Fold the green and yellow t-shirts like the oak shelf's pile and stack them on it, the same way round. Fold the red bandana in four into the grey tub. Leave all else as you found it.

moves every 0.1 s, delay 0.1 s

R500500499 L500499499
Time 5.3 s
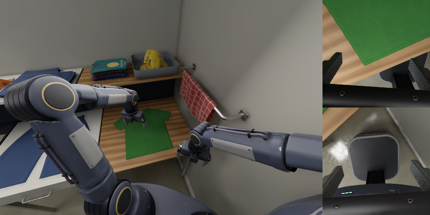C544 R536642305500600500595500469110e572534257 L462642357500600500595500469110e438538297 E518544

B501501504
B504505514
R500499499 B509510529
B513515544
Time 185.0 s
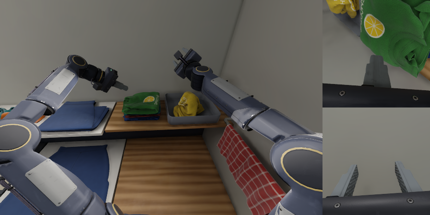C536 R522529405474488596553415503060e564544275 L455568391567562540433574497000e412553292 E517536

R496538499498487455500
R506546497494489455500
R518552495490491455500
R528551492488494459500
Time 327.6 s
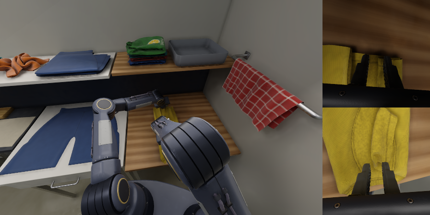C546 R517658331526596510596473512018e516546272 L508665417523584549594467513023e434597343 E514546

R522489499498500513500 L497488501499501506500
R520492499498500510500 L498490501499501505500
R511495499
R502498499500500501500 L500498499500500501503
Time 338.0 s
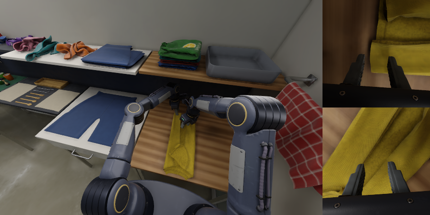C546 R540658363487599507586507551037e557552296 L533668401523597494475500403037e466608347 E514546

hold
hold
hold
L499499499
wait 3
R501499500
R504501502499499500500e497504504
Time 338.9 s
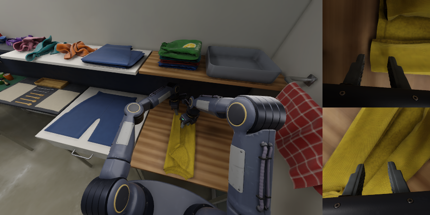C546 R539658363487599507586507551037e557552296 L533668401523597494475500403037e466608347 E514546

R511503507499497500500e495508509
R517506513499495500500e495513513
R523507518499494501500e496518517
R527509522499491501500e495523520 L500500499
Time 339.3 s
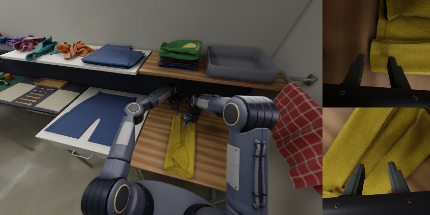C546 R544659366487599506584508554037e556555299 L533668401523597494475500403037e466608347 E514546

R529508525501488502500e494527522
R529508528502484502500e493532523
R525506529504481502500e494533522
R519504528506478502500e494533520
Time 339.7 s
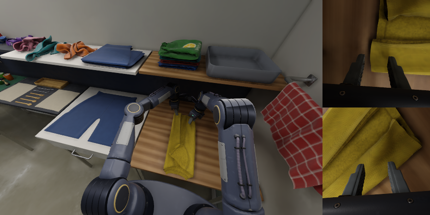C546 R554662375484599503576510565037e553565307 L533668401523597494475500403037e466608347 E514546

R514502526507476502500e495533518
R508502523507475502500e495533516
R502502519507477502500e496529513
R498502514506480501500e497525511
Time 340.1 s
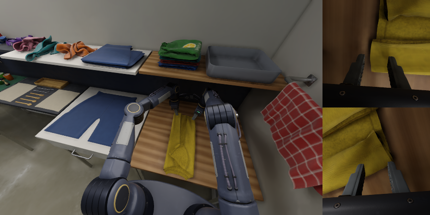C546 R561664388479598505547505588037e551578315 L533668401523597494475500403037e466608347 E514546

R497501509504485501500e499519507
R497500505503490500500e500512504
Re500506502
hold
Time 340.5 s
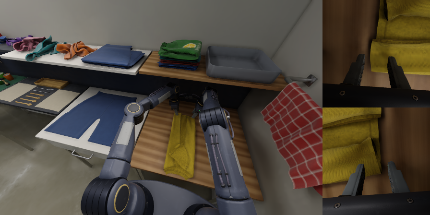C546 R561665392477597506527501596037e550585317 L533668401523597494475500403037e466608347 E514546

hold
hold
E498501
E485502
E463503
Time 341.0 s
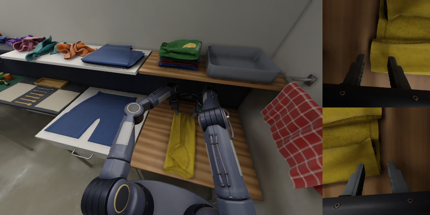C546 R560665393477597506525500597037e550585317 L532668401523597494475500403037e466608347 E514546

E444505
E443505
hold
hold
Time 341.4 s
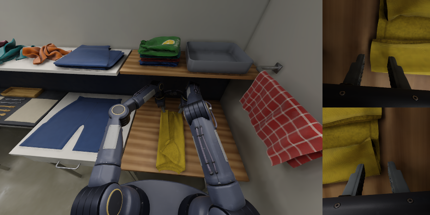C547 R530665401476597502507500600037e533585325 L501668405524597498493500400037e446608339 E504547

hold
hold
hold
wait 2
R501503497 L499500498
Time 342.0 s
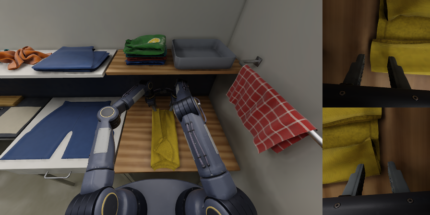C547 R518665403476597500500500600037e527585327 L489668404524597500500500400037e438608335 E500547

R501507496 L499501497500500499500
R500509496499500501500 L498502496
R500508496 L499502496
R501505497 L499501497
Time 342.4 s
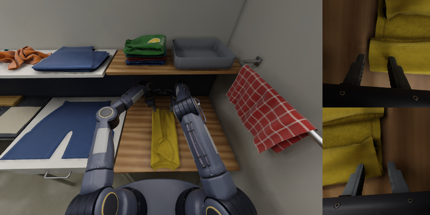C547 R519667402476597500500500600037e526585327 L489668404525597500500500400037e436608335 E500547

hold
hold
hold
R500500499
R500501499 L501500498
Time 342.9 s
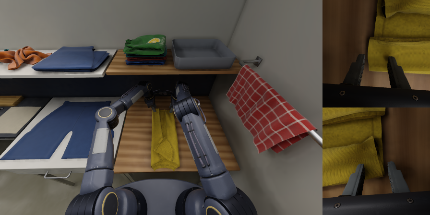C547 R519669401475597499500501600037e527586328 L488669403525597500500500400037e436608335 E500547

R500502499 L501502498
R501502499 L500503499
R501503499 L500503499
R501503499 L500502499
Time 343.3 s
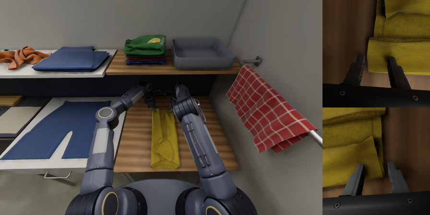C547 R519670401475597499500501600037e527586328 L489670403525597500500500400037e436609335 E500547

R500502499 L500502499
R500502499 L500502499
R500502499 L500502499
R501503499 L500502499
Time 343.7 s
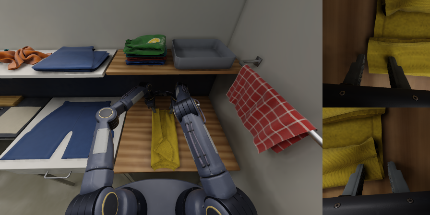C547 R519671401475597499500501600037e527587328 L489671403525597500500500400037e436609335 E500547

R501503499 L500503499
R501503498 L500503499
R500503498 L500502499
L500502499
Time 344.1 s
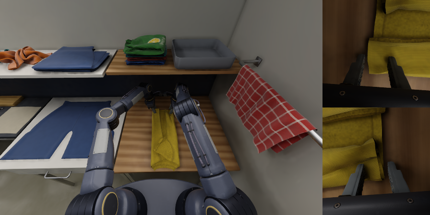C547 R519672402475597499500501600037e527587328 L489672403525597500500500400037e436610335 E500547

hold
L500502499
R501503499500500500495 L500503499501500500495
R501503498 L500502498
R501503497500500500491 L500502497500500500491
R500502496 L500502497
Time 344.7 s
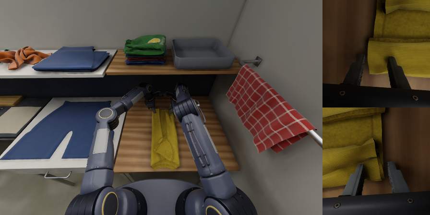C547 R519672402475597499500501600037e527588329 L489672403525597500500500400037e435610335 E500547

R500502497501500499494 L500502496500500500486
R500502497 L500502497
R500502497500500500495 L500502497500500501496
R501502496 L501502497500500501500
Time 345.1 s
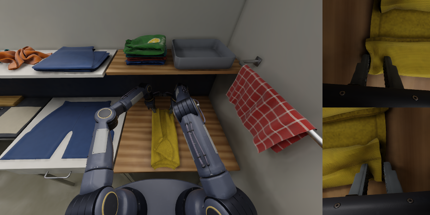C547 R519672401476597500500500600023e526587328 L489672403525597500500500400023e434610335 E500547

R501502497500500500495 L501502497500500500494
R500502496 L500502496
R500503497501500500495 L500502496500500500496
R500502497
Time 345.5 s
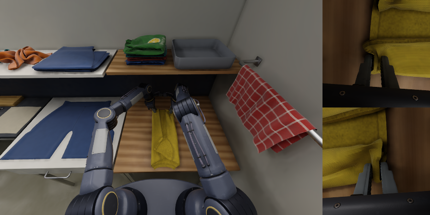C547 R519672400476597499500501600014e526586328 L489672402525597500500500400014e434610335 E500547

R500502497500500500497 L500502497500500500497
R500502496 L500502496
R500502496 L500502496
R500503496 L500502496
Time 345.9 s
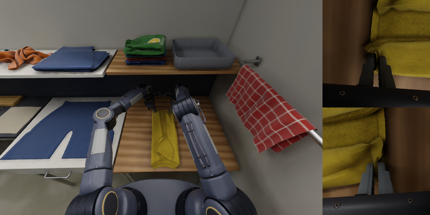C547 R519672399475597500500500600006e525585327 L489672401525597500500500400007e432609334 E500547

R501503496 L501502496
hold
R500502497
hold
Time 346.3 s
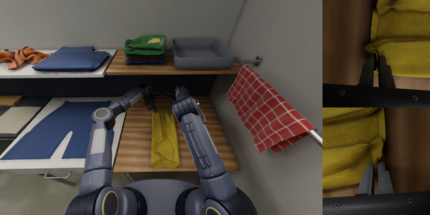C547 R519672398475597500500500600006e525584327 L489672400525597500500500400007e432609334 E500547

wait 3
R501492494502500500500 L501491494502500501500
R501481491504501500500 L501481490504500501500
R501474487506501500500 L501474487506499501495
R501475486506501499500 L501475486506499500500
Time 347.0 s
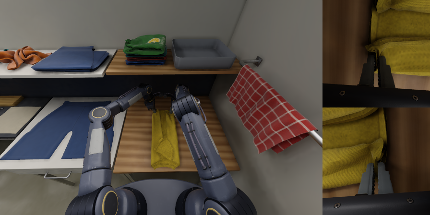C547 R519669396475597503501497600005e524578324 L489669398524597503500503400006e428606333 E500547

R502477485506501499500 L502477484506499500500
R501480484505501500500 L501480483505499500500
R502482483505501500500e495477481 L502482482505499500500e485487492
R502483481505501500500 L502482480505499500500e485486491
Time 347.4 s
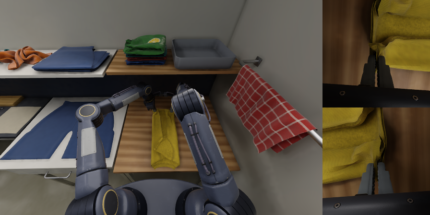C547 R519660391476596511502489599005e523566316 L489659393524596512502511401003e421598330 E500547

R501484478505501500500 L501484477505499500500e484487490
R502486476505502500500 L501486475505498500500
R501487474505502500500 L501488474505499500500
R501490475505501500500 L502490475505499500500
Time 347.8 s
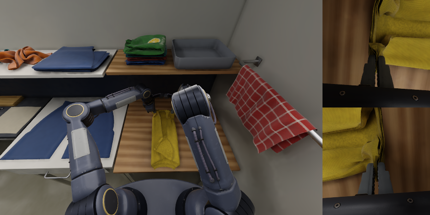C547 R520654384476595518504483598005e521555306 L490654385523596518504518402003e414591325 E500547

R501494483 L501494483
hold
hold
hold
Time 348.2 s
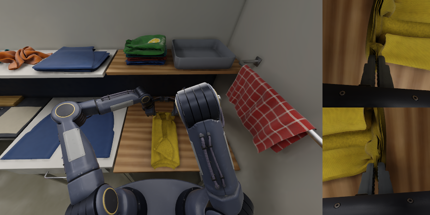C547 R520650376476594524505477597005e522549300 L490650377523594524505523403003e410587322 E500547

hold
B496500500
B486500500
B472500501
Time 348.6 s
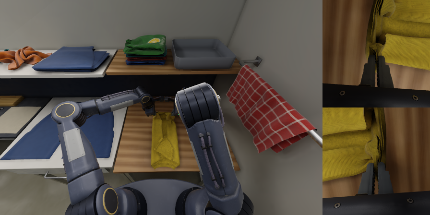C547 R520651376476594523505477597005e522549299 L490651377523594523505523403003e410587322 E500547

B458499501
L500498497 B447499501
L501499498501500500500 B439499501
B437499501
